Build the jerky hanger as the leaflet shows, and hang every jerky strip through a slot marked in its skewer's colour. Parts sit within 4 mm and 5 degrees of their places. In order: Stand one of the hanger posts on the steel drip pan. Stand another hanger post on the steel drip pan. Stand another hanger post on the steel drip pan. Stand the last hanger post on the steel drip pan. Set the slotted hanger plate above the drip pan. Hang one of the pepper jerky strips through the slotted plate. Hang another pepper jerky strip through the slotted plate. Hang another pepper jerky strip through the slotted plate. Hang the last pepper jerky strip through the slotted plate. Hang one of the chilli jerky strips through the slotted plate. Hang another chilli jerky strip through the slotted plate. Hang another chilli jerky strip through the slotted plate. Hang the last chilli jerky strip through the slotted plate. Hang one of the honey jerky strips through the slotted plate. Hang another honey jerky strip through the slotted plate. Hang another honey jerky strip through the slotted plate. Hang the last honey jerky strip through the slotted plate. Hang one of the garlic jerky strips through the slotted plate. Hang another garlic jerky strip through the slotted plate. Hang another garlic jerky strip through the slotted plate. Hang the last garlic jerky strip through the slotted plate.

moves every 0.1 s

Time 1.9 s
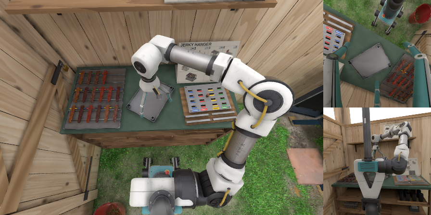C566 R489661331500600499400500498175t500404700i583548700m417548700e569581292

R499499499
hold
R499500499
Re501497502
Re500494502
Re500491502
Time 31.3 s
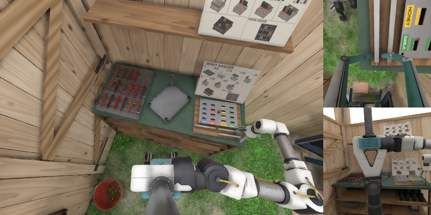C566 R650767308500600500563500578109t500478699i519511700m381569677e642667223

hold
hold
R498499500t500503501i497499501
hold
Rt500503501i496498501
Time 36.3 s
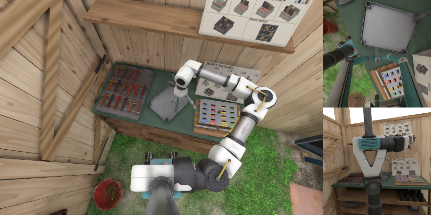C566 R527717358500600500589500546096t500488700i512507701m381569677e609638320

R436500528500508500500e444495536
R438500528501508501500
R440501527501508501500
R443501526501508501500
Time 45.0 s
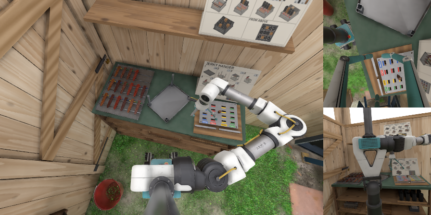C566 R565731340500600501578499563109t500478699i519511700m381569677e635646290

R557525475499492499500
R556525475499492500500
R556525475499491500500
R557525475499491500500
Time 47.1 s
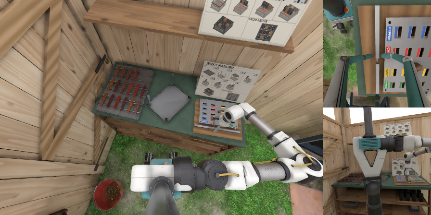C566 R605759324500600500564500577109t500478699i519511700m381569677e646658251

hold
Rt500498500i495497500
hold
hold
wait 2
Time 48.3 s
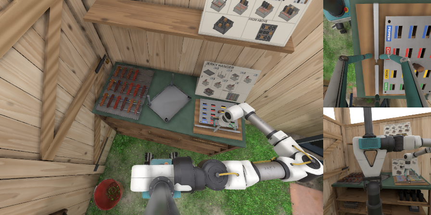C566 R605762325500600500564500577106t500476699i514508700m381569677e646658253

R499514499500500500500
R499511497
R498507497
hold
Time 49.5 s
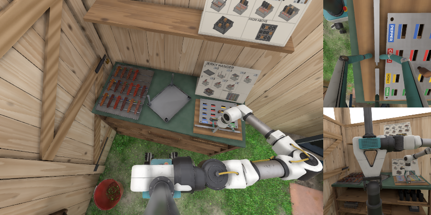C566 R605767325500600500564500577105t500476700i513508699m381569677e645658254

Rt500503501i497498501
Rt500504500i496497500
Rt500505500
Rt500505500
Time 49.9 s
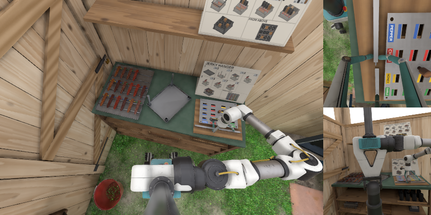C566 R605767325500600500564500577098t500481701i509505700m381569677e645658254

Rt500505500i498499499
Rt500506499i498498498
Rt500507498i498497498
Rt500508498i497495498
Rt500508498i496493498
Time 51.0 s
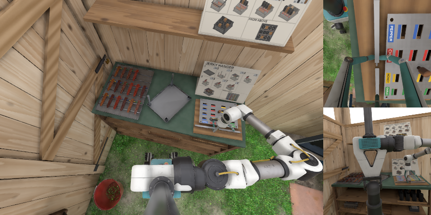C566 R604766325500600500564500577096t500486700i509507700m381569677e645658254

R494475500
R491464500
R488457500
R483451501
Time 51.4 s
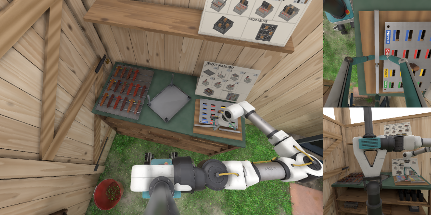C566 R602754325500600500564500577096t500487700i509507700m381569677e645657252

R480449502
R476449503
R473450504
R470452504
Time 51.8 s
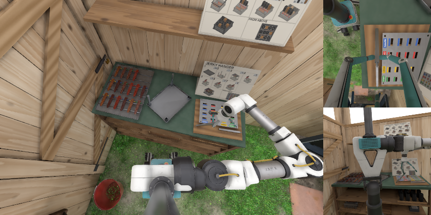C566 R594738327500600500564500577096t500487700i510507701m381569677e645656254

R468454506
R465456509499501500500
R464459513499503500500
R464464521500506500500
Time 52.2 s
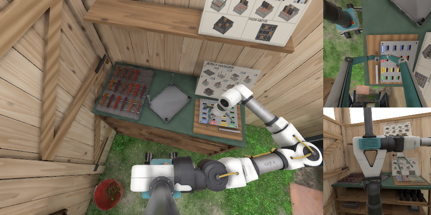C566 R583724330500600500565500576096t500487700i510507701m381569677e644653264

R465470530500509500500e487477545
R467478540500513500500e483475550
R469485549500516500500e479475552
R472493554500519500500
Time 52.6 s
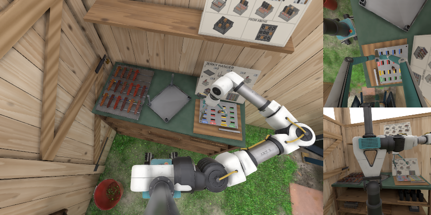C566 R573717344500600499576501565096t500487700i511507701m381569677e638645282

R473497557501520500500
R475500558501520500500
R476501557501518500500
R476502556501517500500
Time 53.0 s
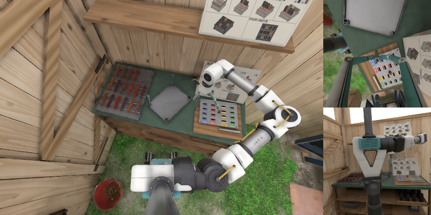C566 R565717361500600499587500548096t500487700i511507701m381569677e628642299

R477503553501515500500e469496539
R479503550501513500500
R481502545501511500500
R484502538501509500500
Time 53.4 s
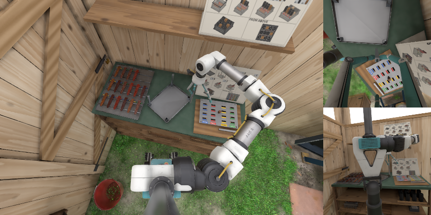C566 R558719380500600498595501532096t500487700i511507701m381569677e617641312

R486501530502507500500
R490500520
R494500511501502500500
R497499504
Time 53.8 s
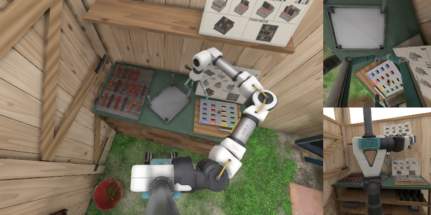C566 R555720387500600499596500527096t500487700i511507701m381569677e612641318

R498499501501501500500
hold
hold
R499498499
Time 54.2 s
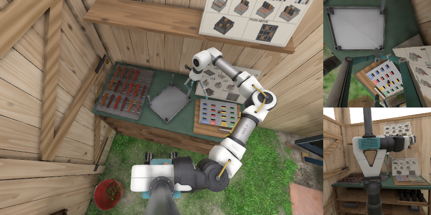C566 R555720387500600500596500527096t500487700i511507701m381569677e611641318

hold
hold
hold
hold
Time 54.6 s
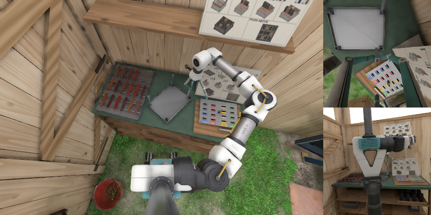C566 R555720388500600500596500527096t500487700i511507701m381569677e611641318

hold
hold
hold
hold
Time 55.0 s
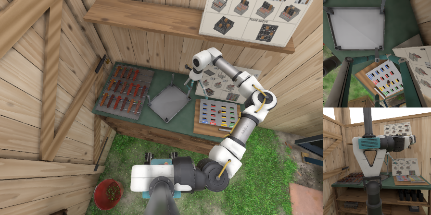C566 R555720388500600500596500527096t500487700i511507701m381569677e611641318

R499499499
R500500500
R502501502500500499500
R504501504501499499500
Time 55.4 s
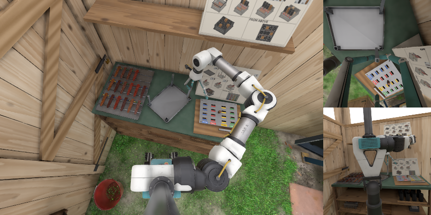C566 R556720388500600500596500527096t500487700i511507701m381569677e611641318

R505502505
R506502506501499499500
R506503506501499498500
R505503505
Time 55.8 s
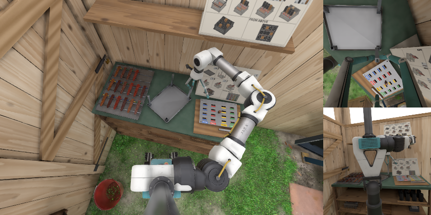C566 R558722391502600501596498528096t500487700i511507701m381569677e611642319

R503503503
R503503501501500499500
R502505500
R501507499501500500500
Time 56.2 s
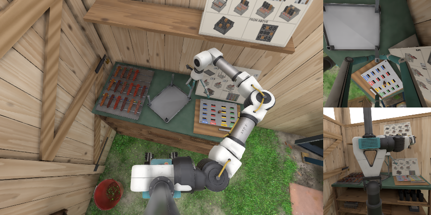C566 R559724392503600502596497528096t500487700i511507701m381569677e611642319

R500508499
R500507498
R499504498
hold
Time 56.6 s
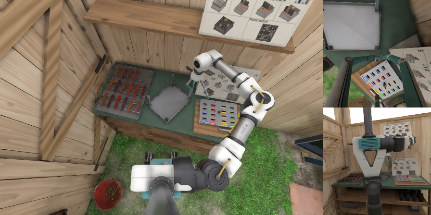C566 R560726391502600502596497528096t500487700i511507701m381569677e611644319

hold
hold
R499506499
R499513499
R500518499
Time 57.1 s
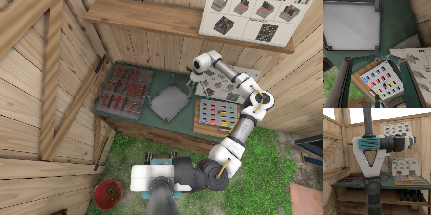C566 R560727392502600502596497528096t500487700i511507701m381569677e611645319

R500517499
R500512498
hold
hold
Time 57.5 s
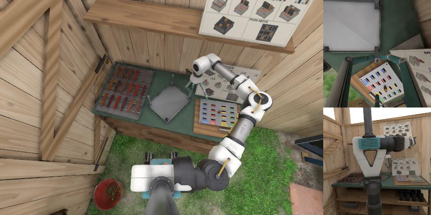C566 R560733391502600502596497528096t500487700i511507701m381569677e611647319

hold
Rt500497499i503502499
hold
Ri503502499
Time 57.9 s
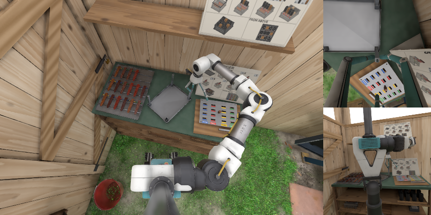C566 R560733391502600502596497528099t500485699i513508700m381569677e611647319

Rt500496500i505503501
Rt500495500i505502500
Rt500495501i504502500
hold
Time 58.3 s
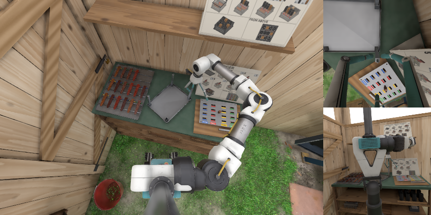C566 R560733391502600502596497528107t500479699i518511700m381569677e611647319

Rt500498500
hold
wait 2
R498489499
R499479498e501491498
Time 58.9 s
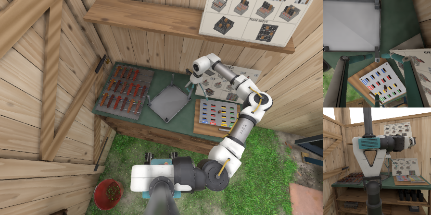C566 R560732391502600502596497528109t500477699i519511700m381569677e611647319

R504467495500499500500e505486494
R512463488500497500500e512483487
R526472477500495500500e525490475
R539486466500493500500
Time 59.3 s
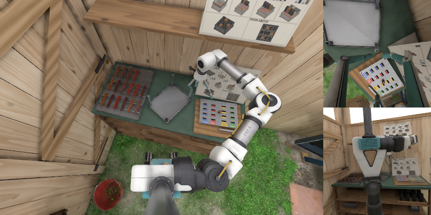C566 R565721387502600503595497532109t500477699i519511700m381569677e615641315

R548500458499492500500
R551507456499491500500
R551512456499490500500
R549514457499490500500
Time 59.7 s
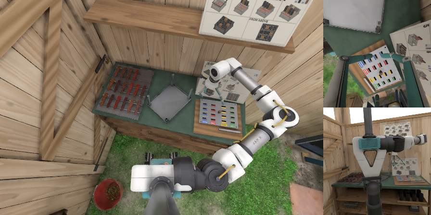C566 R582724373501600503591498542109t500477699i519511700m381569677e629644299

R549516457499491500500
R549516457499491500500
R549517456499491500500
R549517457499490500500
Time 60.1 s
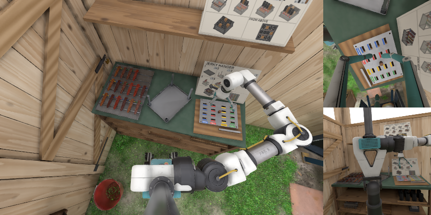C566 R599730359501600502586498552109t500477699i519511700m381569677e639649281

R549517457499490499500
R549517457499491499500
R549516457499491499500
R549516457499491500500
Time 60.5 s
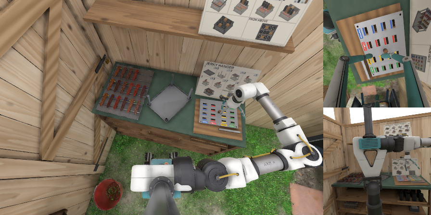C566 R616736346501600502579498561109t500477699i519511700m381569677e644654263

R549516457499490500500
R549517457499491500500
R549517457499491500500e500511450
R549517457499491500500e498512453
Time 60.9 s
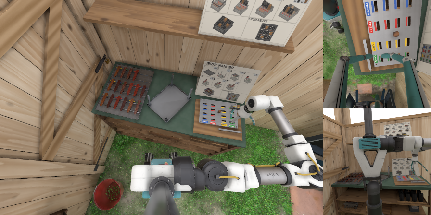C566 R633742332500600501572499569109t500477699i519511700m381569677e646657245

R549518457499491500500
R546520459499491500500
R538526466500493499500
R528530475500494499500
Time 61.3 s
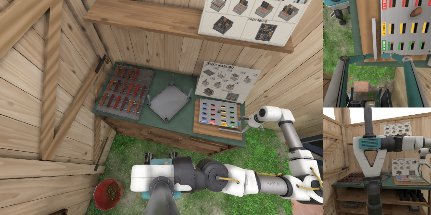C566 R647750320500600500565500576109t500477699i519511700m381569677e644661232

R516529485
R507524493
R501515497
R499508499
